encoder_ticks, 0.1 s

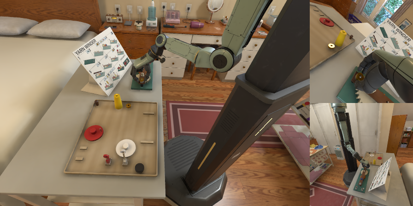R joints -19 -5 94 30 -66 -56, 435 233 77, 1 0 -100, 37 93 0, 33, tips 19 30 148, 30 82 150, 8 82 150, -13 49 80. Torso joints 793. Base. Camera -282 526 630, 62 -35 -70, -45 -89 5
1834,1995,3115,2390,1298,1406,33,19,30,148,30,82,150,8,82,150,-13,49,80,793,0,0,2048

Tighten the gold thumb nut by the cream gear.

1859,2051,3055,2449,1177,1213,33,19,29,148,31,82,150,8,82,150,-13,49,80,793,0,0,2048
